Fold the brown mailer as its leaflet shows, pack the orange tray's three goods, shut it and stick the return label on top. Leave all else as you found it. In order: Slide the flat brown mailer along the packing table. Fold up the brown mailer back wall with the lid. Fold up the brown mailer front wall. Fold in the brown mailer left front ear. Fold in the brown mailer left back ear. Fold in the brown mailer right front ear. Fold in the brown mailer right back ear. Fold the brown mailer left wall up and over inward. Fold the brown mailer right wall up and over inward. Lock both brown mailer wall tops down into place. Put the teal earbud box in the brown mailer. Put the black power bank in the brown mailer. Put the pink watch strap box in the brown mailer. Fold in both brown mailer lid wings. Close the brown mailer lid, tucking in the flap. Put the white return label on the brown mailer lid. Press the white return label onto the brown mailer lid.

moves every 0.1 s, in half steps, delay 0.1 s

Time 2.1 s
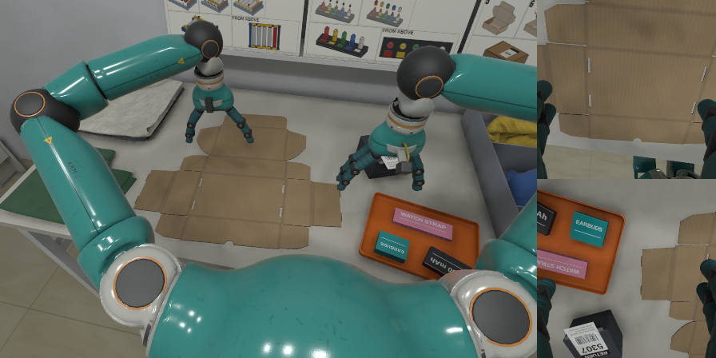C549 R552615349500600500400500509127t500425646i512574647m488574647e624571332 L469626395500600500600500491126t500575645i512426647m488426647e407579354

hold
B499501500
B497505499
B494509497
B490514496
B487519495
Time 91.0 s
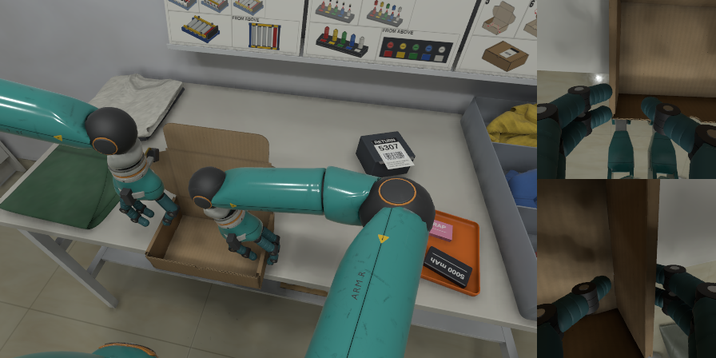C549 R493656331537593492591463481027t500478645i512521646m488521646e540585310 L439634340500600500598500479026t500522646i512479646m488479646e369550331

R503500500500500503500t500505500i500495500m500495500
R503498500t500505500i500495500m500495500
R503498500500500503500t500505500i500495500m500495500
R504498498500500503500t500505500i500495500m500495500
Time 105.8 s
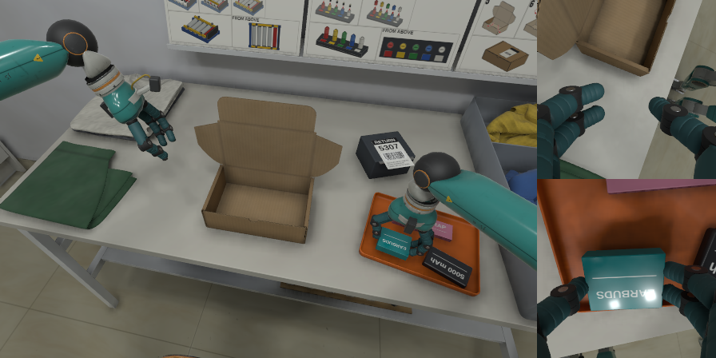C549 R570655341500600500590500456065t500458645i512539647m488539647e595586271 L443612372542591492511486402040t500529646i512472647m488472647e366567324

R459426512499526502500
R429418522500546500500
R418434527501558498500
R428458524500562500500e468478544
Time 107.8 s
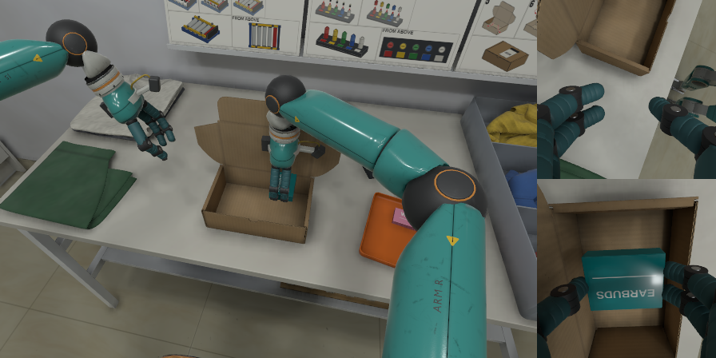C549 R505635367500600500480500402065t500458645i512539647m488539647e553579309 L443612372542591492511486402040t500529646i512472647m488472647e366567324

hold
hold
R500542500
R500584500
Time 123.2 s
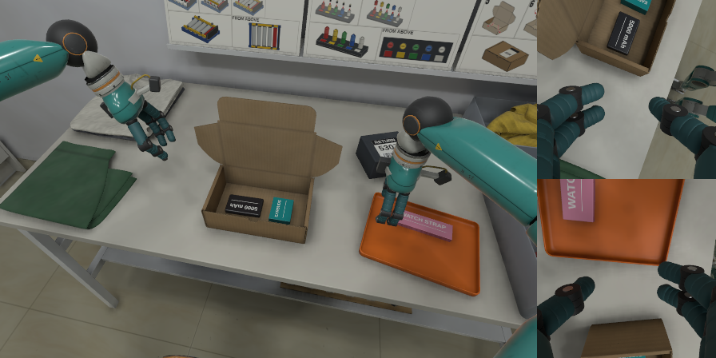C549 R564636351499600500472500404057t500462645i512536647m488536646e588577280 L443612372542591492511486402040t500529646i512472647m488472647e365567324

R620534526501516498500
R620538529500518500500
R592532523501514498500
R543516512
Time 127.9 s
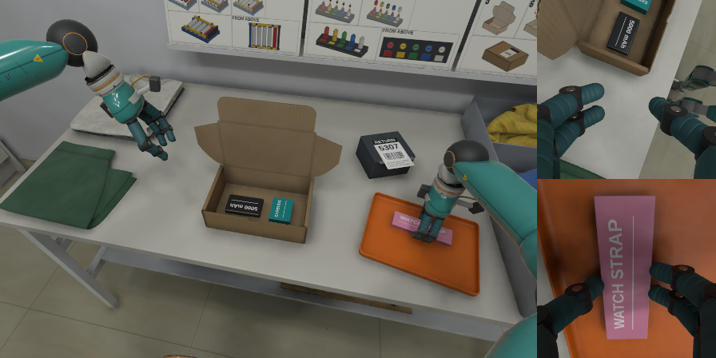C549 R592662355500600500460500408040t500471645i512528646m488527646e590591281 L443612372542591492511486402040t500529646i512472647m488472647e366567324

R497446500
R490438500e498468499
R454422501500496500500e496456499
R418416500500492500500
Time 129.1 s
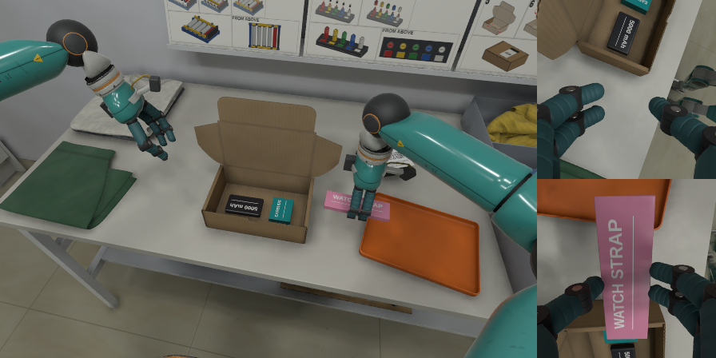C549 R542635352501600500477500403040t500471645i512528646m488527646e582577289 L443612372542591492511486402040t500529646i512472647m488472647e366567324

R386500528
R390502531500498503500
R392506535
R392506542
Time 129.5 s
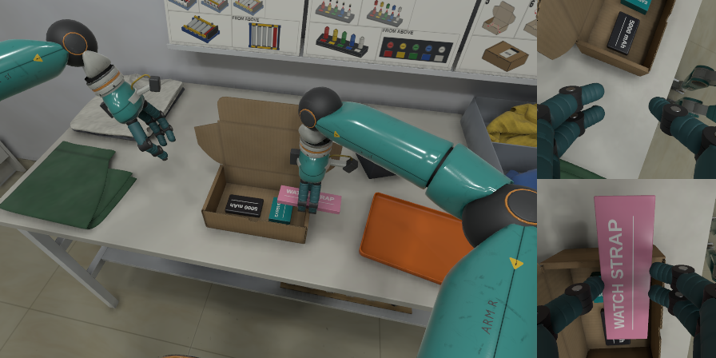C549 R517635357501600499480500402040t500471645i512528646m488527646e567577302 L443612372542591492511486402040t500529646i512472647m488472647e366567324

R396510550
R406512550
R442508532
hold
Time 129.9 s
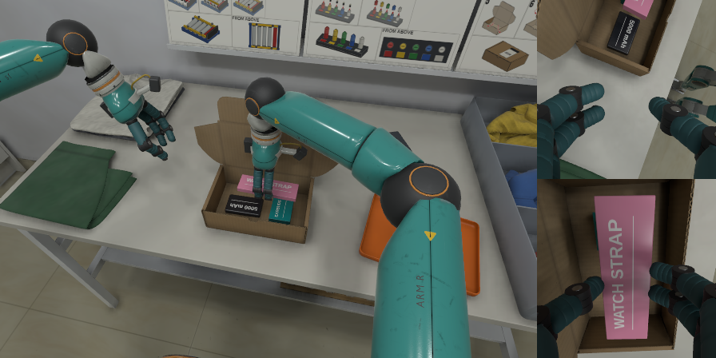C549 R494637368500600499480499402040t500471645i512528646m488527646e544580312 L443612372542591492511486402040t500529646i512472647m488472647e366567324

R502500501
hold
hold
hold
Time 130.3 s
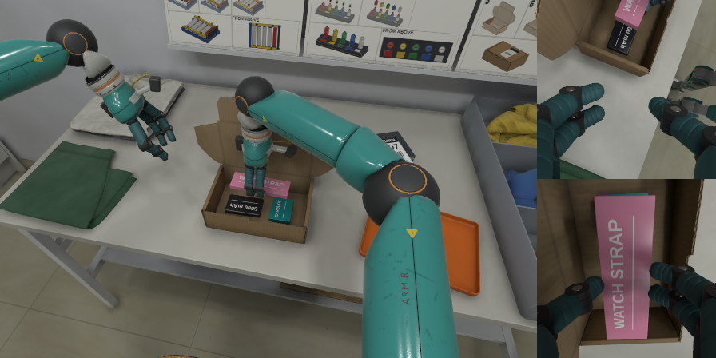C549 R491637369500600500480500402040t500471645i512528646m488527646e541580313 L443612372542591492511486402040t500529646i512472647m488472647e366567324

R502534501500498500500
R503566502
R502570501
R502554501
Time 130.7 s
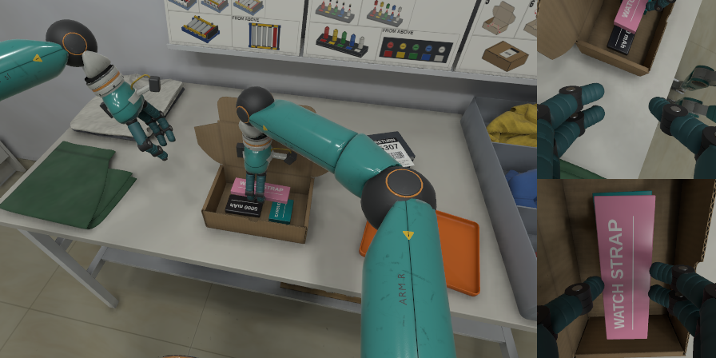C549 R492645369500600500481500402040t500471645i512528646m488527646e541584313 L443612372542591492511486402040t500529646i512472647m488472647e366567324

R500542500
R500532500
R500522500
R500516500
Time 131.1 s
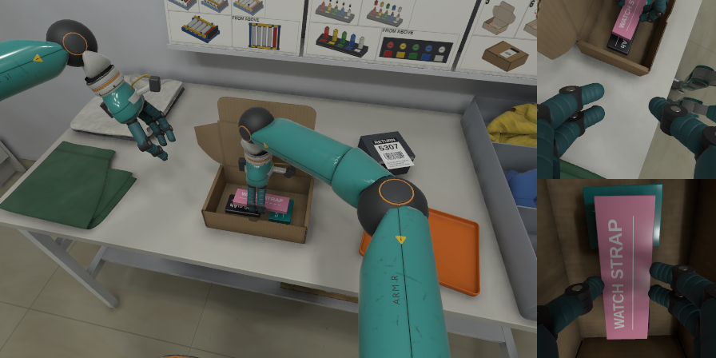C549 R492654370500600500481500402040t500471645i512528646m488527646e541589314 L443612372542591492511486402040t500529646i512472647m488472647e366567324

R500508500
hold
R500500500
hold
Rt500510498i500492499m500493499
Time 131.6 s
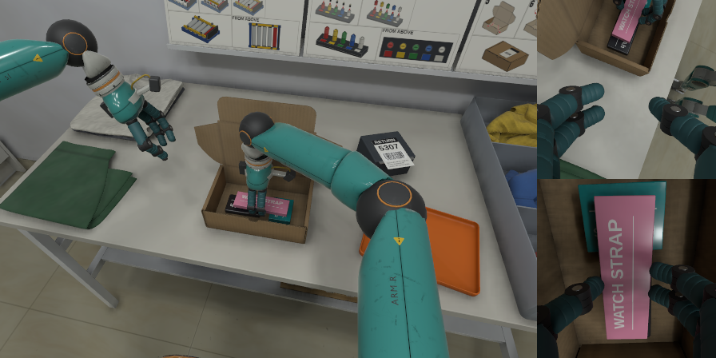C549 R492657370500600500481500402040t500471645i512528646m488527646e541591314 L443612372542591492511486402040t500529646i512472647m488472647e366567324

Rt500503500i500497500m500497500
Rt500499500i500501500m500501500
Rt500498500i500502500m500502500
Rt500497500i500503500m500503500
Rt500496500i500504500m500504500
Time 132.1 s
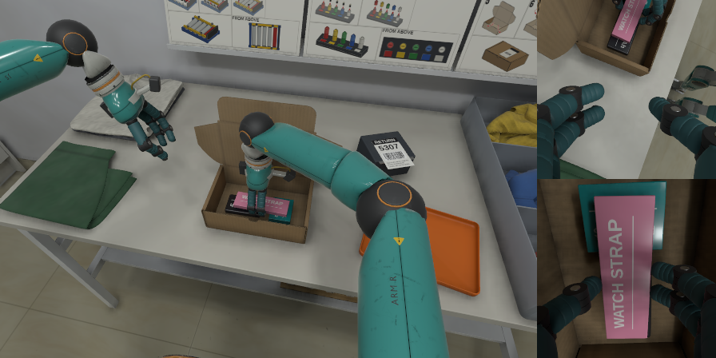C549 R492657370500600500481500402045t500468646i512530647m488529647e541591314 L443612372542591492511486402040t500529646i512472647m488472647e366567324

Rm500504500
hold
Rm500502500
Ri500501500
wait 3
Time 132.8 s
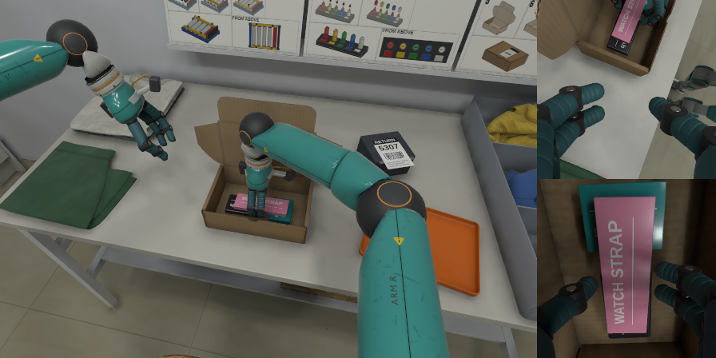C549 R492657370500600500481500402052t500465646i512534647m488534647e541591314 L443612372542591492511486402040t500529646i512472647m488472647e366567324

hold
R500494500
R501466498
R502432497
R505408494
R510400490t500501500i500499500m500499500
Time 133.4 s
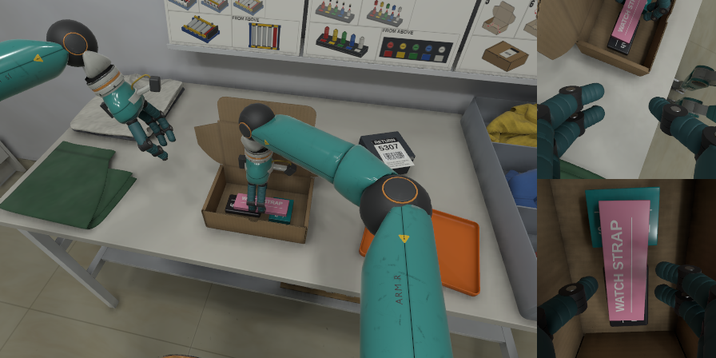C549 R492649369500600500481500402052t500465646i512534647m488534647e542587313 L443612372542591492511486402040t500529646i512472647m488472647e366567324

R531412478503502510500t500505499i500497499m500497499
R558426468506506522500t500504500i500496500m500497500
R589440456510508534500t500505499i500496499m500496499e644482429
R607444452514510545500t500502500i500498500m500498500
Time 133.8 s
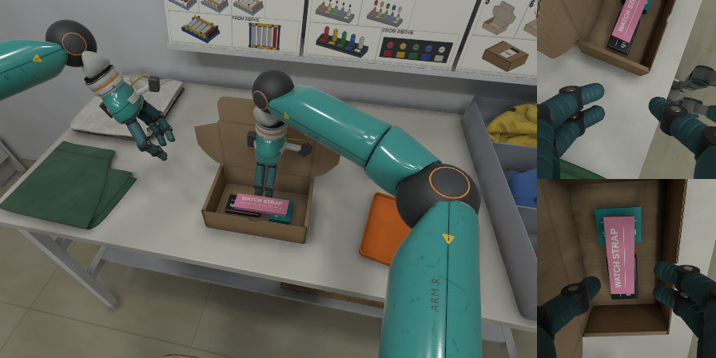C549 R499629365492600503479501402047t500468645i512532646m488532646e555577308 L442612372542590492511486402040t500529646i512472647m488472647e365567324

R610444454516510549500t500503500i500498500m500498500
R608440465515510551500t500509498i500494499m500494499
R605432488515512553500t500501500i500499500m500499500
R605426510516512556500t500498501i500500501m500500501
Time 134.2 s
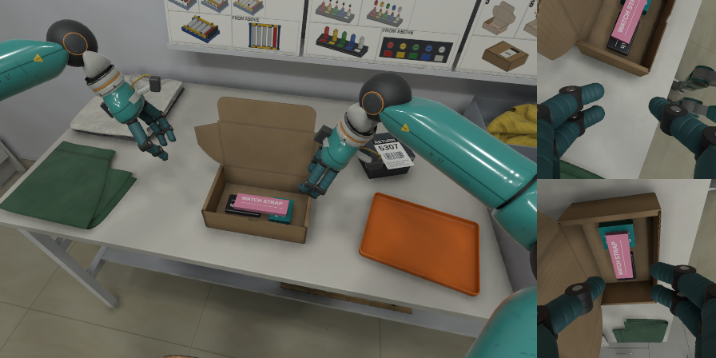C549 R521616355459590517470504405038t500473645i512528646m488528646e586578284 L443612372542591492511486402040t500529646i512472647m488472647e366567324

R596428531517512557500i500501501
R580434546517512555500
R545448553516512546500
R503466557513510537500
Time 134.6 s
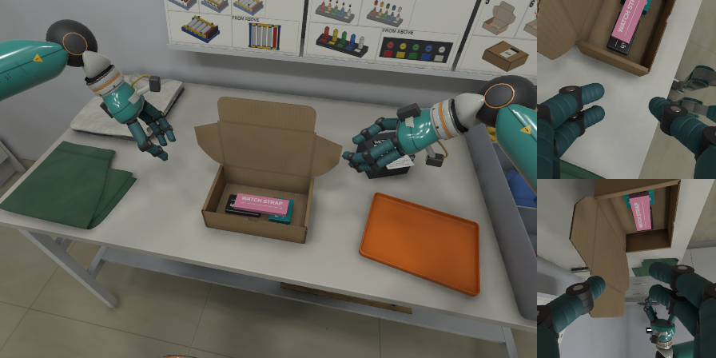C549 R542599361428562532460502408040t500472646i512528647m488528647e595583271 L443612372542591492511486402040t500529646i512472647m488472647e365567324

R458480564510506530500
R429488567508504523500
R444494543505504514500
R478498513
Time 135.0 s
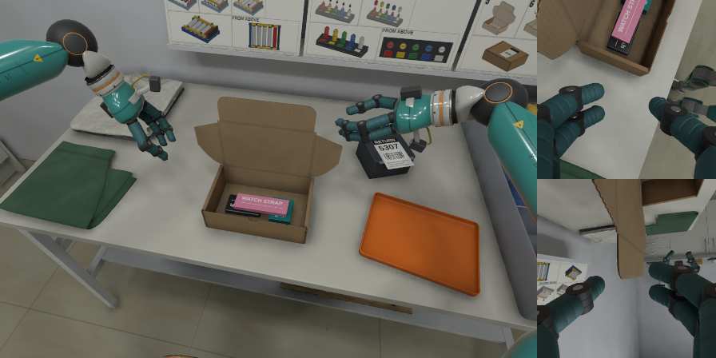C549 R535593375418540540456499410040t500471646i512528647m488528647e591589279 L443612372542591492511486402040t500529646i512472647m488472647e366567324

hold
hold
hold
hold
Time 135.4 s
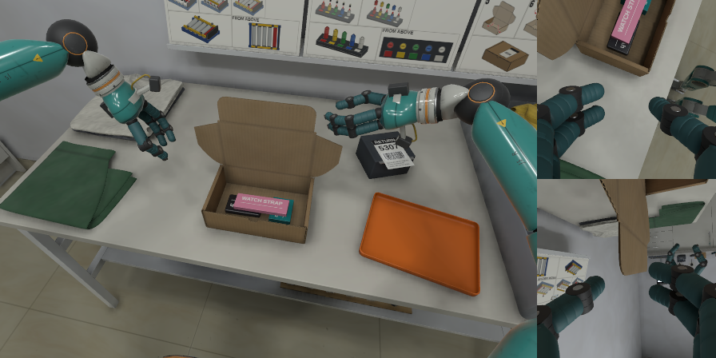C549 R532593377418538542455499411040t500471646i512528647m488528647e590590280 L443612372542591492511486402040t500529646i512472647m488472647e366567324

R487508508500498500500t500502500i500499500m500498500
R472514514500496500500t500507498i500495499m500495499
R467516515502496501500t500505500i500495500m500495500
R469516515502496501500t500503500i500498500m500497500
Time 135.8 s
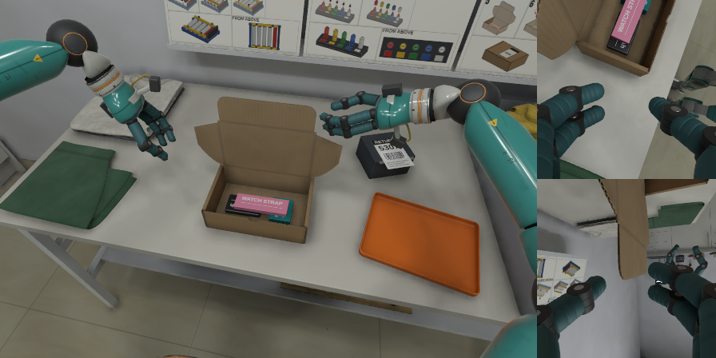C549 R529594378417538540456499410036t500474645i512527646m488527647e589591283 L443612372542591492511486402040t500529646i512472647m488472647e366567324

R469516515500494500500t500510497i500492498m500492498
R469514515500492500500t500504500i500495500m500495500e478500526
R472514514500492500500t500503501
R473510513500492500500t500501502i500497501m500497501
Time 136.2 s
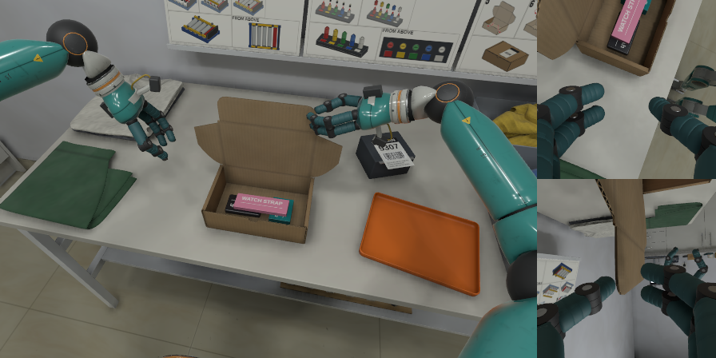C549 R522598382415538537460499408021t500482644i512520645m488520646e584592288 L443612372542591492511486402040t500529646i512472647m488472647e366567324

R484508508t500503501i500496501m500496501
R495502504t500505500i500496500m500495500
R500500500t500505500i500495500m500495500
Rt500505500i500495500m500494500
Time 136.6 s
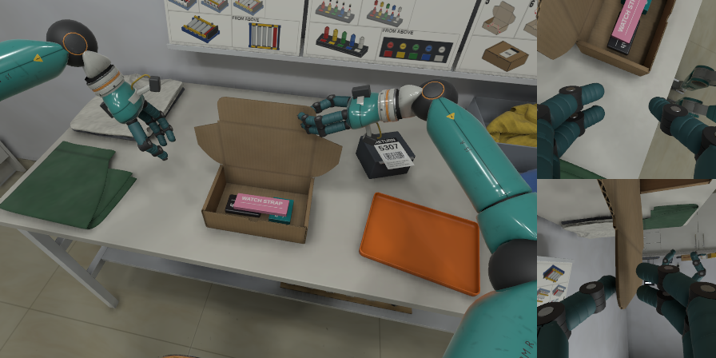C549 R518599384414538534464499407015t500484646i512516647m488516647e581593291 L443612372542591492511486402040t500529646i512472647m488472647e366567324

R501500498503500500500t500505500i500495500m500495500
R500500497506498499500t500505500i500495500m500494500
R497500488524496495500t500505500i500495500m500494500
R497502478544492490500t500501500i500495500m500494500
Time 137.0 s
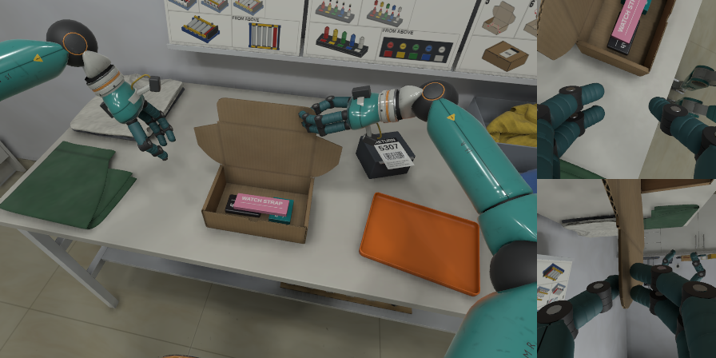C549 R518599383414537534464502407003t500490646i512511647m488510647e582593291 L443612372542591492511486402040t500529646i512472647m488472647e366567324

R494504471557490487500t500504498i500497499m500497498
R492504470563490484500t500514493i500490495m500491495
R494506468565490483500t500524486i500483491m500486492
R494508468563490482500t500527484i500478489m500485492
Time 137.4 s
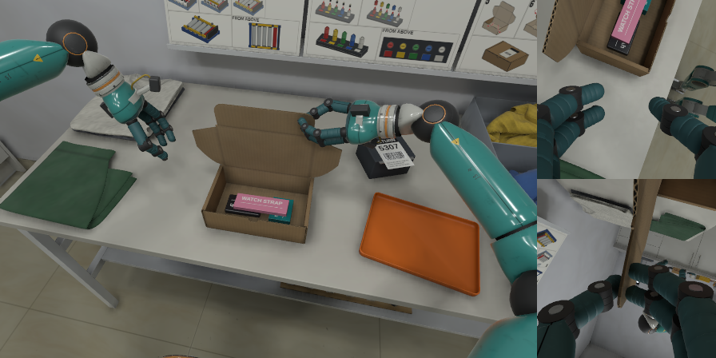C549 R517600378415530542472541414000t500491646i512509647m488505646e588599282 L443612372542591492511486402040t500529646i512472647m488472647e366567324

R494512471563492482500i500477488m500486493
R494516474565494483500m500487494
R496518475566496484500m500488494
R497522478566496484500
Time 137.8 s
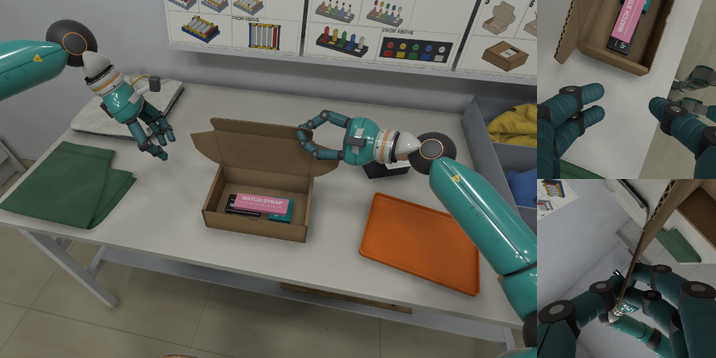C549 R516602371416519550484580442000t500492645i512511647m488503645e593608274 L443612372542591492511486402040t500529646i512472647m488472647e365567324

R496524482567498482500
R496524485567498482500
R497526490566498481500
R498528496566498481500i500475487m500489495
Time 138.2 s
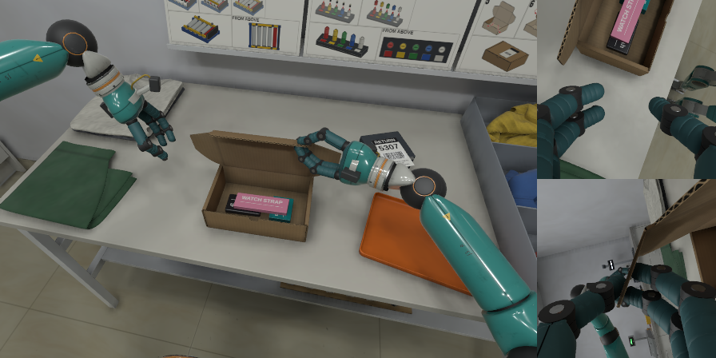C549 R515607367417504555496599488000t500492645i512511647m488503645e591625267 L443612372542591492511486402040t500529646i512472647m488472647e365567324

R500528500568498485500
R499528502568500488500
R499528504568500488500
R501526506564498487500
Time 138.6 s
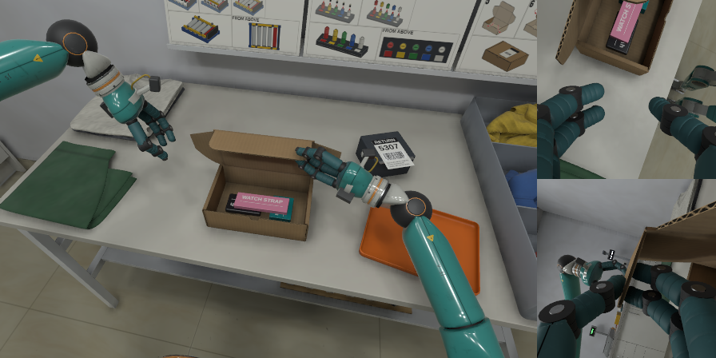C549 R515612367416486553507593536000t500492645i512511647m488503645e579645266 L443612372542591492511486402040t500529646i512472647m488472647e366567324

R499516504540500492500
R499504502515500496500
hold
hold
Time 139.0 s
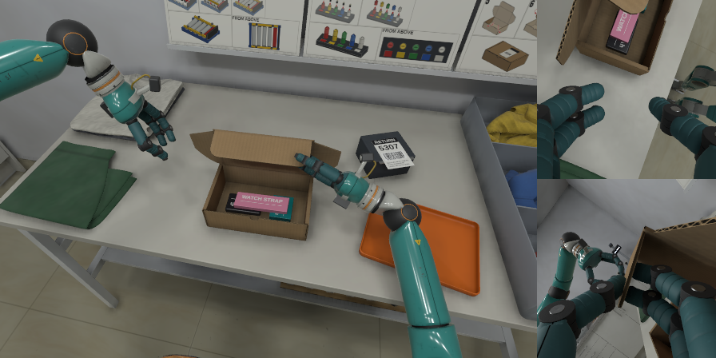C549 R515616367415476546512577562000t500492645i512511647m488503645e570653268 L443612372542591492511486402040t500529646i512472647m488472647e366567324

R501510506529500494500i500474486m500489495
R502520514555500489500
R501520516553500489500
R502512511541500491500
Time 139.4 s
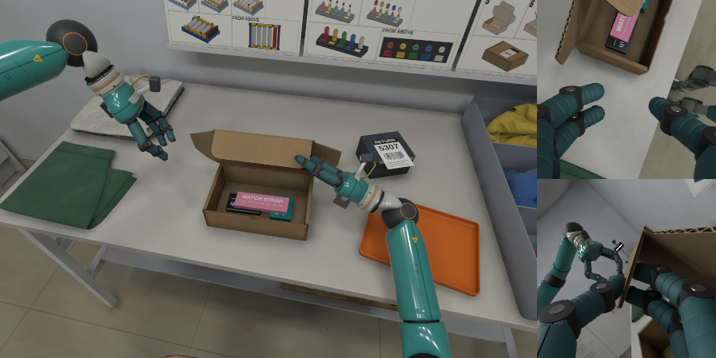C549 R516618368414471541515563576000t500492645i512511647m488503645e564654271 L443612372542591492511486402040t500529646i512472647m488472647e366567324

R501506506524500495500
hold
hold
R500498500497502500500
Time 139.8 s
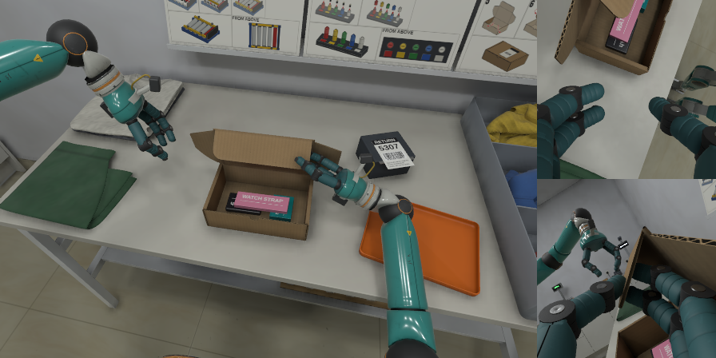C549 R516619370412467535517547587000t500492645i512511647m488504646e560654276 L443612372542591492511486402040t500529646i512472647m488472647e366567324

R498492499476502505500
R498484496453500510500
R499482494440500511500
R501480496436502513500
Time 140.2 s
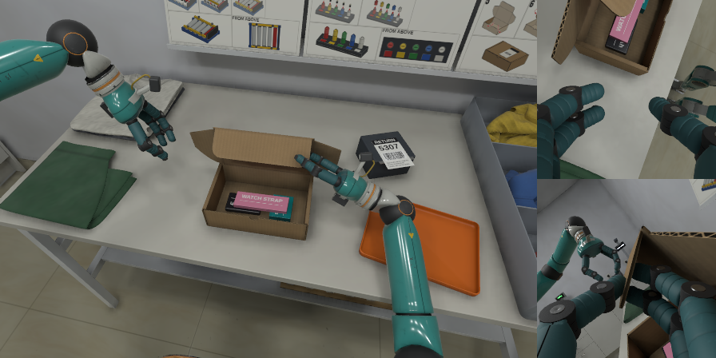C549 R516618370414471541515563576000t500493645i512510647m488504646e564654272 L443612372542591492511486402040t500529646i512472647m488472647e366567324

R501478496435502514500
R500478497436502513500
R499476502436502513500
R501476506435502514500
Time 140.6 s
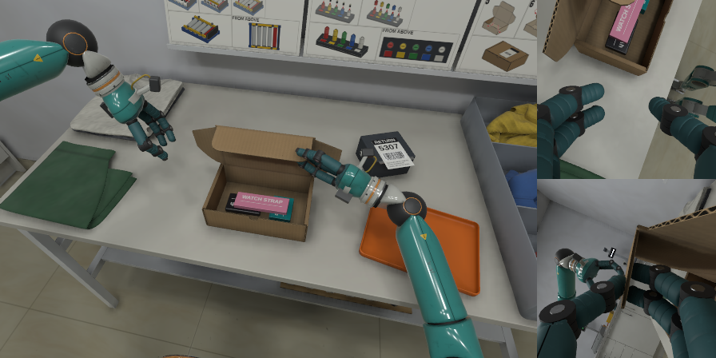C549 R516614369416486552508593537000t500493645i512510647m488505646e577645268 L443612372542591492511486402040t500529646i512472647m488472647e366567324

R501474508435502514500
R502476511436502513500t500519490i500482491m500490496e543406516
R503480510450500511500t500507497i500494497m500496498e528424516
R504488508467500508500t500499500i500501500m500500499
